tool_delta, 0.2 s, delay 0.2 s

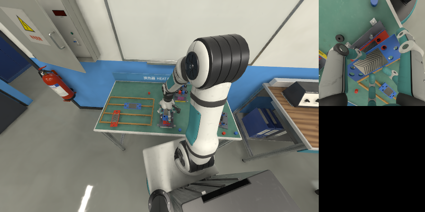R 56 708 453, -1 100 0, -99 -1 11, 55, tips 0 -35 138, 90 -29 145, 20 29 139, -20 29 139, -89 -29 145. Base. Camera 828, 0 82 58, 100 0 0

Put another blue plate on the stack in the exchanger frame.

R499496502501500495485t500515491i500500500m498488496r503489496l499500500 B500500500
